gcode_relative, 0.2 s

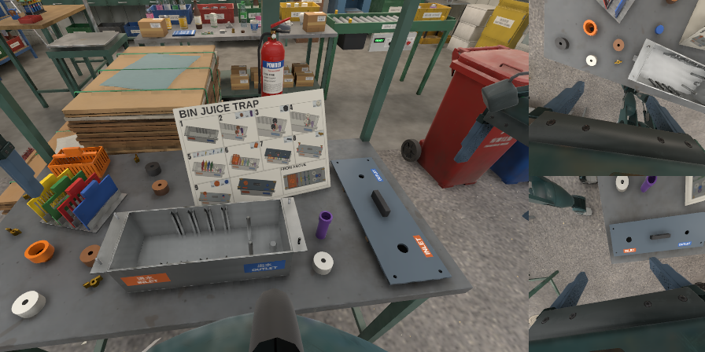R 380 -332 316, 0 0 -100, 97 25 0, 110. L 327 405 314, -2 -1 -100, 28 -96 0, 110. Base. Camera 112 3 572, 72 2 -69, 3 -100 0

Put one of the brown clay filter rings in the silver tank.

M100 (base) 38.3 25.0 -3.4
